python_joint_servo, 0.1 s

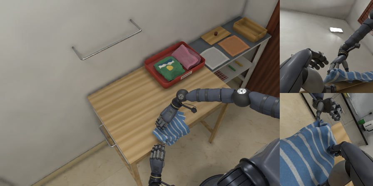R joints 69 -10 -96 30 -59 51 87, 587 152 836, 22 10 -97, -36 93 2, 96, tips 16 -9 123, 21 106 124, 4 107 126, -13 107 122, -28 104 102. L joints 0 35 -26 57 6 82 41, 450 269 840, 66 -74 -11, -18 -1 -98, 56, tips 15 -11 124, 21 -82 125, 4 -82 125, -13 -82 122, -28 -85 109. Torso joints 748. Base. Camera 43 551 2099, 53 -24 -81, -51 -86 -8
right.servo_j([1.200, -0.182, -1.673, 0.523, -1.031, 0.885, 1.512])
right.gripper.move(0.096)
right.move_thumb(0.016, -0.009, 0.123)
right.move_index(0.021, 0.106, 0.124)
right.move_middle(0.004, 0.107, 0.126)
right.move_ring(-0.013, 0.107, 0.122)
right.move_little(-0.028, 0.104, 0.102)
left.servo_j([0.005, 0.605, -0.451, 0.988, 0.097, 1.429, 0.714])
left.gripper.move(0.056)
left.move_thumb(0.015, -0.011, 0.124)
left.move_index(0.021, -0.082, 0.125)
left.move_middle(0.004, -0.082, 0.125)
left.move_ring(-0.013, -0.082, 0.122)
left.move_little(-0.028, -0.085, 0.109)
torso.move(0.748)
base.move(0.000, 0.000, 0.000)

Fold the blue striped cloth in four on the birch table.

right.servo_j([1.197, -0.183, -1.670, 0.517, -1.029, 0.886, 1.507])
right.move_thumb(0.017, -0.008, 0.123)
right.move_index(0.021, 0.106, 0.125)
left.gripper.move(0.063)
left.move_thumb(0.015, 0.005, 0.125)
left.move_index(0.017, -0.100, 0.125)
left.move_middle(0.005, -0.051, 0.099)
left.move_ring(-0.012, -0.052, 0.101)
left.move_little(-0.024, -0.059, 0.103)
